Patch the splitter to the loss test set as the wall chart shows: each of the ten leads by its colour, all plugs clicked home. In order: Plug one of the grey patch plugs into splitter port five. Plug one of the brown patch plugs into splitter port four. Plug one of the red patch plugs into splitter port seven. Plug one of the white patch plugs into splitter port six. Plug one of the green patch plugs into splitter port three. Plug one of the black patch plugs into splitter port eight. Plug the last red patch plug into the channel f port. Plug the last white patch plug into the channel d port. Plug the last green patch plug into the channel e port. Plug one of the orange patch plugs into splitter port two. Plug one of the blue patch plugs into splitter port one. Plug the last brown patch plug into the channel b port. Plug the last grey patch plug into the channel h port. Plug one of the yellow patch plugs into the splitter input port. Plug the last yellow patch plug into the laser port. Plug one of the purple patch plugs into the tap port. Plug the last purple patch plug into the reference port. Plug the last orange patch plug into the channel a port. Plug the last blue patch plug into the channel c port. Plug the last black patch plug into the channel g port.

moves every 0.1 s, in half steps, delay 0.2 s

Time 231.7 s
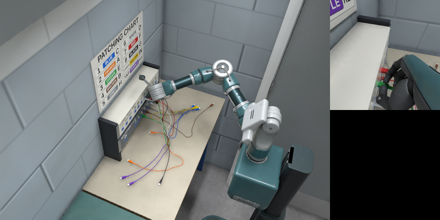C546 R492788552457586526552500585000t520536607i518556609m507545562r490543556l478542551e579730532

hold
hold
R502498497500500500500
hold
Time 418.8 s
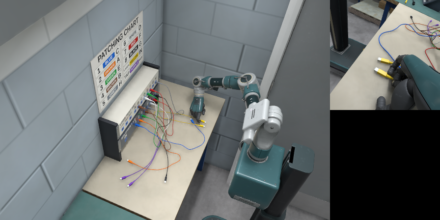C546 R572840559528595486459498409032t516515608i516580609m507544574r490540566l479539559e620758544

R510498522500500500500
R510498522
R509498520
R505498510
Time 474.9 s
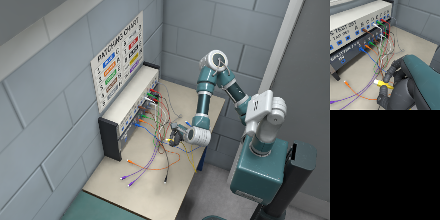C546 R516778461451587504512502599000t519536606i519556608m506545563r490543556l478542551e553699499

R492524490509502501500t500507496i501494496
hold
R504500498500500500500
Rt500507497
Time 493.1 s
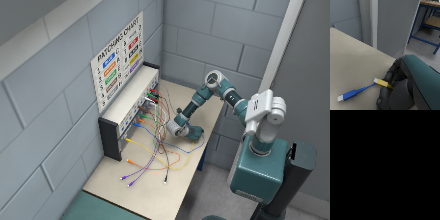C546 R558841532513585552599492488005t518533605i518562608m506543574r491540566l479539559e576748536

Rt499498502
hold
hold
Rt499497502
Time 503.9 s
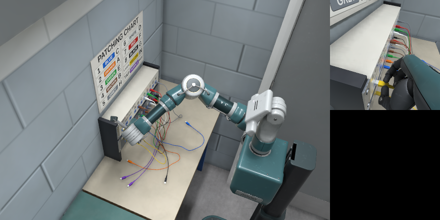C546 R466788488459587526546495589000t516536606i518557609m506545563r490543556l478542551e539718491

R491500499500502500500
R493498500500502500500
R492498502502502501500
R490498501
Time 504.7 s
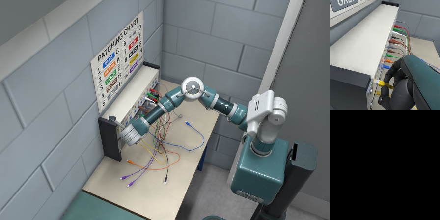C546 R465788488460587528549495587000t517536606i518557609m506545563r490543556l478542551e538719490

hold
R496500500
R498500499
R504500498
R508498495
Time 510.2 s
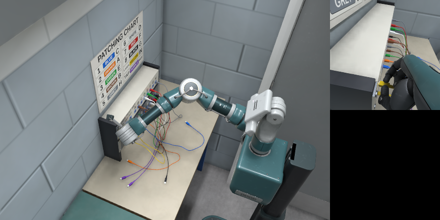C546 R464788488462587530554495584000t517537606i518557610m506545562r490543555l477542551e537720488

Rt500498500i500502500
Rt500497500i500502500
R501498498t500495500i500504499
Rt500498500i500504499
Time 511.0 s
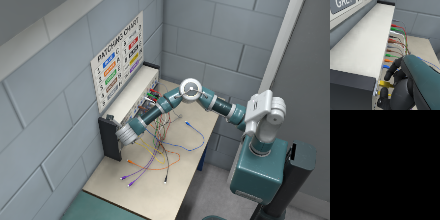C546 R464787488461587530554495584006t516533606i518563609m506544563r490543556l478542551e537720488

Rm500500506r501497504l500499502
Rm500501505r500499505l501498504
hold
R504500498503500499500r500501503l501499503
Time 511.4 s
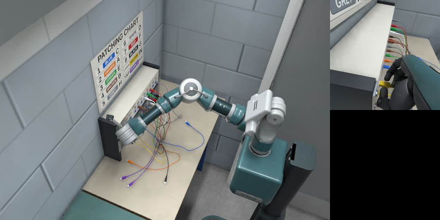C546 R464787488461587530554495584006t517532606i518562608m506543572r490540562l478540556e537720488

R510502499510500495500i500499499r500500502
R515506498515500490500l500500502
R512504496511500493500i500499500
hold
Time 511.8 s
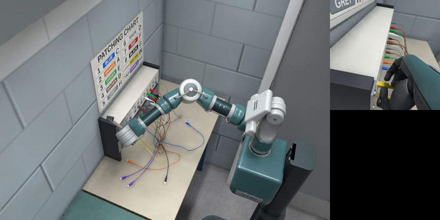C546 R465788489465587535554488583006t517532606i518562608m506544574r490540566l479539559e536721487

hold
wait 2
R501500498t500504500i500495500
hold
Rt500504500i500495500
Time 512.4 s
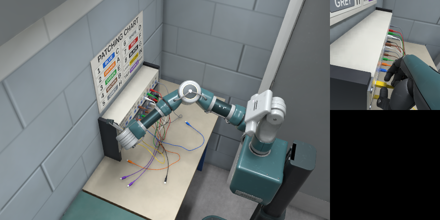C546 R466788489466587537554486583005t517532606i518561608m506544574r490540566l478539560e536721486

Rt500498500i500499499
Rt501504497i501494496m500500499r500500499l500500499
Rt502511494i503488493m500500497r500500497l501500497
Rt502516491i503485490
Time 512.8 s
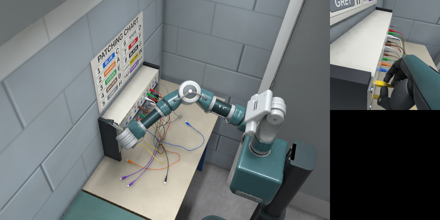C546 R466788489466587537554486583002t517534606i518557608m507544574r490540566l478539560e536721486

Rt502516491i501485490m500500497r500500497l501501497
Ri498485491m500500497r500500497l501501497
Ri501485490m500500497
Ri502484490m500500497r500500497l500500498
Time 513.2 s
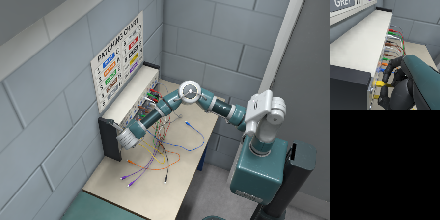C546 R466788489466587536554486583000t517535606i521556607m507544571r490540563l479539557e536721486

Rt503517490m500500497r500501497l500500498
hold
Rt504520487i504481486m500500497r500501498l500501498
R501498498t504521486i504480485m500500497r500501498
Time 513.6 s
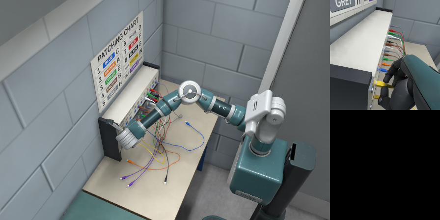C546 R466788489466587536554486583000t517535606i519556608m507544567r490540559l479540554e536721486

R498498499t504522485i505479484e495516501
R497498498m500501498r500501499l500501499e495520504
R496498500e495516501
R495498501e497510501
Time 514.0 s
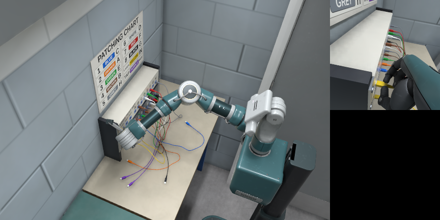C546 R465788488466587537554486583000t517535606i519556608m507544564r490541557l479541552e535722486

R493498503i505479484r499501499
R492500502
R492498502
R489498503
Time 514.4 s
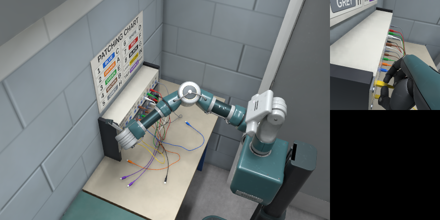C546 R465788489466587536554486583000t516536606i518556608m507545562r490542557l478542551e535724487

R489498503
R487498502
Re496514500
hold
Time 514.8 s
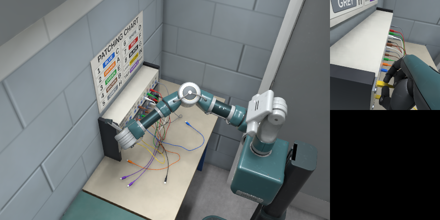C546 R465788489466587537554486583000t515536606i518556609m507545562r490543556l478542551e535724486

Rt506520488i505478482
hold
hold
R496498500
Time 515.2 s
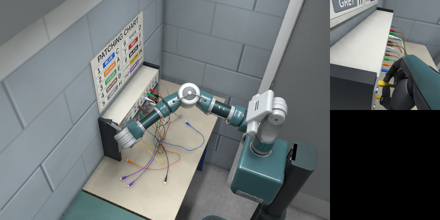C546 R464788489466587537554486583000t514537605i519557609m507545562r490543556l478542551e535726487

R498498499
R502498497
R505496496501500498500
hold
R503496495
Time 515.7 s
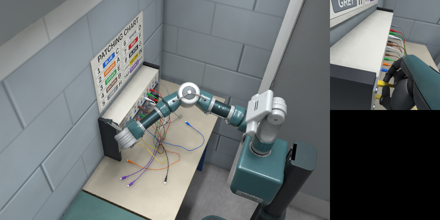C546 R464788489466587537554486583000t515537605i519556609m507545562r490543556l478542551e535725487

hold
hold
R502498497
hold
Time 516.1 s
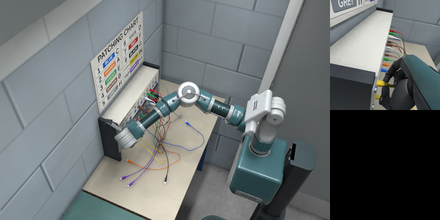C546 R465788489466587537554486583000t515537606i519556609m507545562r490543556l478542551e535725487

R503498495
hold
Ri505478481
hold
hold
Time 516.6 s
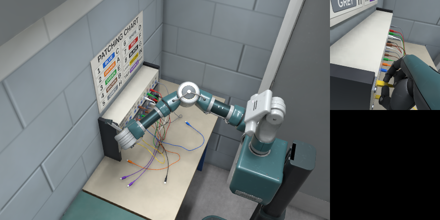C546 R465788489466587537554486583000t516537606i519556609m507545562r490543556l478542551e535725487

hold
hold
Rt505520488
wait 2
R503498495507500497500t503511495i503487492
R503498495511500493500t499500500i500499500e490516485
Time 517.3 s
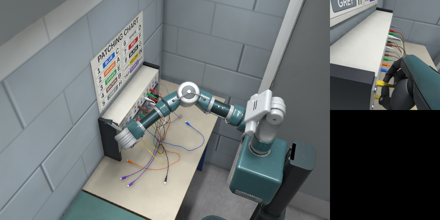C546 R465788489466587537554486583000t516537606i519556609m507545562r490543556l478542551e535725487

R503498495513500494500t499499500i500501500
R502498497510500495500t499499499i500502500e492522490
R502498497508500495500t500498499i500502499
R502496497507500497500t500497499i500503499e496516495
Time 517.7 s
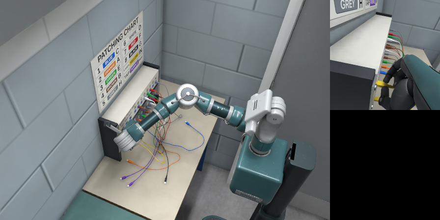C546 R465788489469586542553479582001t515535607i518557610m507545562r490543556l478542551e534726485

R512482491t501496501i500506499m500499504r500500503l501498502e501504505
R523468481500496500500t502498501i500504499m500499506r500499504l501497503e509480512
R532462466498482503500t502500501i500501499m500500507r501497504l500498505e518446513
R536470452498470503500m500500506r500499505e524436514
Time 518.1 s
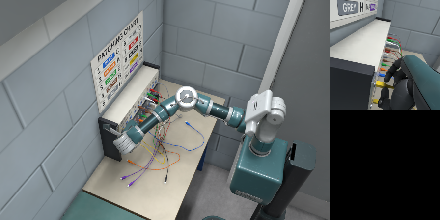C546 R467786487471584545552474581007t516531606i518562609m507544564r490542558l479540552e534727486

R531484449495460504500m500500506r500499505l500500502
R524496449494456506500r500500504l501500502
R520502451492456505500
R521502450493456503500r500500502l501500502
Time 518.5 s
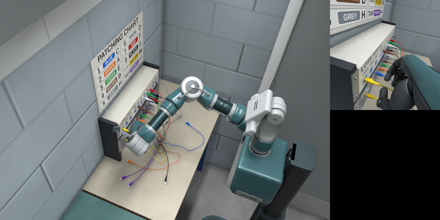C546 R472781479461584537536477591006t517532607i518562608m507544572r490540563l478539556e538717489

R521502450493454503500r500500501l500500502
R519500449492454505500e520496533
R519500449492456502500e519502537
R520502451492456502500
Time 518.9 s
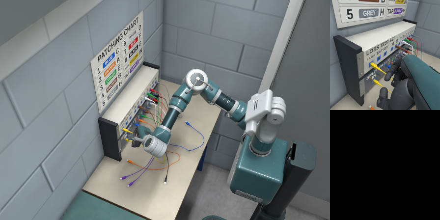C546 R476781468449584518505482598006t517532607i518562608m507544574r490540566l479539558e543713495

R518502455492458502500
R516502458493462500500
R513500466496472500500
R510500476496480500500
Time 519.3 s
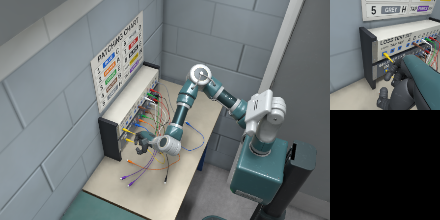C546 R480782456446584493470489595006t517532607i518562608m507544574r490540566l478539559e547712503

R504500486497490501500
hold
hold
R502498497
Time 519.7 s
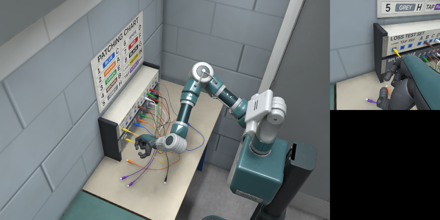C546 R481782452447583484459491591006t517532607i518562608m507544574r490540566l478539559e549713505

hold
R501506498e502506501
R501520498e502520501
R501534498e502536501
R502546497e499546502
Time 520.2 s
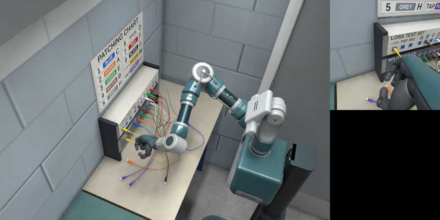C546 R481783452447583484459491591006t517532607i518562608m507544574r490540566l478539559e549713505

R502554497e497552501
R499552497e497550501
R499548497e499548502
R501544498e501546503
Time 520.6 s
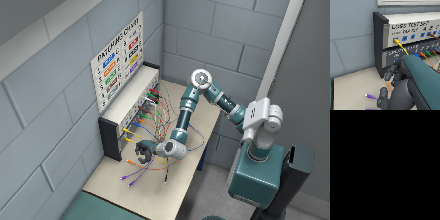C546 R482793452447583484459491591006t517532607i518562608m507544574r490540566l478539559e548722505

R502544497e501546503
R502544497e501546503
R502542497e502544501
R501544498e502544501
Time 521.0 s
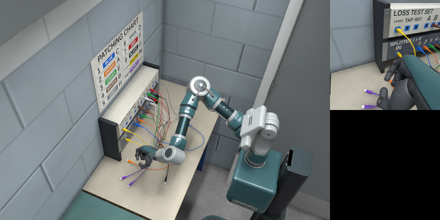C546 R481804452447583484459491591006t517532607i518562608m507544574r490540566l478539559e548734505

R501542498e501546503
R501534498e503540502
R501522498e503528502
hold
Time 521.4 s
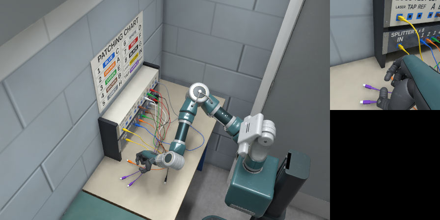C546 R481812452447583484459491591006t517532607i518562608m507544574r490540566l478539559e548741505

hold
hold
hold
hold
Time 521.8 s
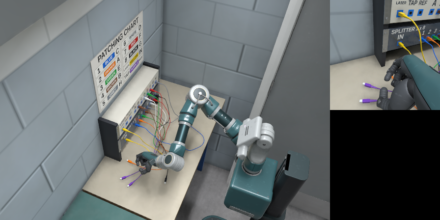C546 R482814452447583484459491591006t517532607i518562608m507544574r490540566l478539559e549745505

R498508496500490500500
R493520496500480500500
R488534497499470502500
R485546498498462503500
R485556498498460503500
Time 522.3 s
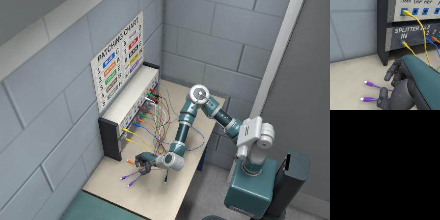C546 R481816452448583480453491588006t517532607i518562608m507544574r490540566l478539559e550746507

R486562496498464503500
R490556497499476502500
R497544498
R502522497500496500500
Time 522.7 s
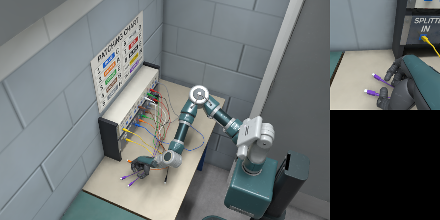C546 R478827451454582466431492572006t517532607i518562608m507544574r490540566l478539559e552754514

R502508497
hold
hold
hold
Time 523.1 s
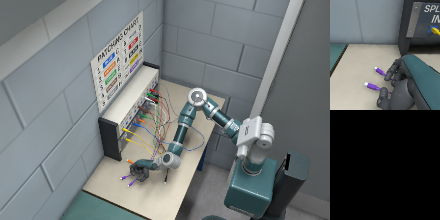C546 R477833451456582463427492568006t517532607i518562608m507544574r490540566l478539559e552759515

hold
R498500499
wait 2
R501500498
hold
R499502495
R487514483501502503500
R476526469501504503500e465522465
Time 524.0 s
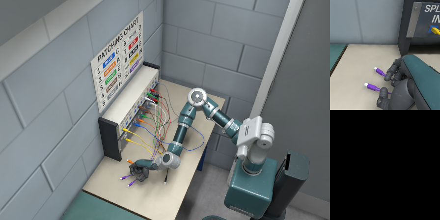C546 R477834451456582463427492568006t517532607i518562608m507544574r490540566l478539559e552759515

R479534473
R487532483500502500500
R497520493
R502506497
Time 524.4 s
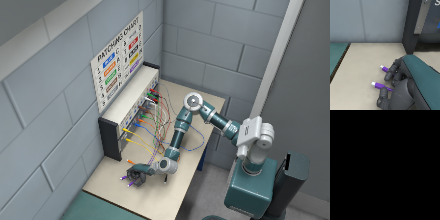C546 R473839446455582464429491570006t517532607i518562608m507544574r490540566l478539559e546764509

hold
hold
hold
R501502498
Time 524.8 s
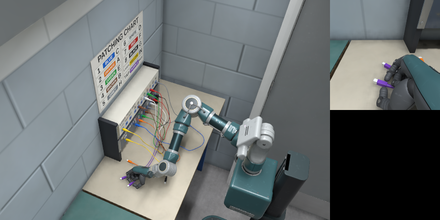C546 R473841446455582464429491570006t518533606i518562608m507544574r490540566l478539559e545764509

hold
Rt499499500
R499502497
hold
Rt499499501
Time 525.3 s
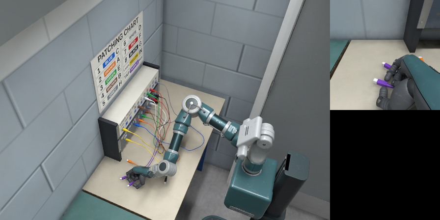C546 R472841446455582464429491570006t518532606i518562608m507544574r490540566l478539559e545765509

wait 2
Rt499504501i500495500
hold
Ri500495500
R501500498i501495500
Rt499498499i500499499
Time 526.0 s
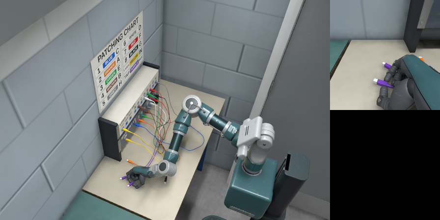C546 R472841446455582464429491570001t518535606i518559608m507544574r490540566l478539559e545765509

Rt500502498i501496497m500500499r500500499l501500499
R501502498t500506497i501493496m500500497r500500497l501500497
Rt500505498i501494498
Rm500500497r500500497l501500497
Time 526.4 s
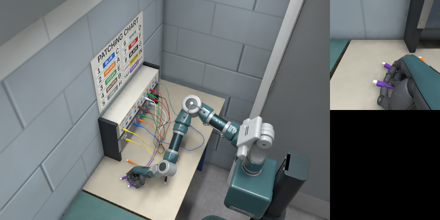C546 R472841446455582464429491570000t518535606i519556607m507544574r490540566l479539559e545765509

Rt500505498i501494497m500500497r500500497l501501498
Rt500506497i501493496m500500497l501501498
Rt501507497i502492496m500500497r500500497l500500498
Rm500500497l500500498
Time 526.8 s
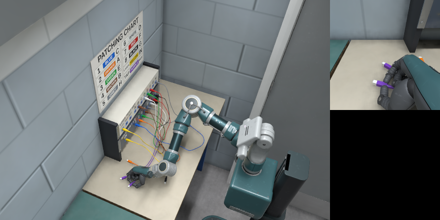C546 R472841446455582464429491570000t518536606i519555608m507544570r490540562l479539555e545765509

Rm500500497r500501497l500500498
Rt500508497m500500497l500501498
R501498498t501512494i501489493
R499494497t501514493i501487492m500501498r499501498l500501499
